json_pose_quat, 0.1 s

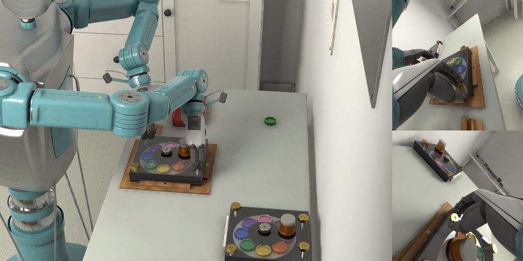R 520 -47 59, -1 0 -100, 9 -100 0, 20, tips 16 29 124, 24 65 125, 7 64 125. L 350 79 59, 0 1 -100, -50 86 1, 20, tips 14 -29 124, 24 -64 125, 6 -63 125. Base. Camera 690 -1465 1150, -10 82 -57, 99 12 -1
{"right": {"position": [0.520, -0.047, 0.059], "rotation": [0.000, -0.999, -0.045, 0.003], "gripper": 0.020, "thumb": [0.016, 0.029, 0.124], "index": [0.024, 0.065, 0.125], "middle": [0.007, 0.064, 0.125]}, "left": {"position": [0.350, 0.079, 0.059], "rotation": [0.001, -0.261, 0.965, 0.003], "gripper": 0.020, "thumb": [0.014, -0.029, 0.124], "index": [0.024, -0.064, 0.125], "middle": [0.006, -0.063, 0.125]}, "base": [0.000, 0.000, 0.000]}

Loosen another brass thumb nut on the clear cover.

{"right": {"position": [0.520, -0.049, 0.059], "rotation": [0.000, -0.980, -0.201, -0.002], "gripper": 0.019, "thumb": [0.016, 0.030, 0.124], "index": [0.024, 0.066, 0.125], "middle": [0.007, 0.062, 0.125]}, "left": {"rotation": [0.002, -0.107, 0.994, 0.003], "gripper": 0.024, "thumb": [0.014, -0.027, 0.124], "index": [0.024, -0.066, 0.125], "middle": [0.006, -0.066, 0.125]}}
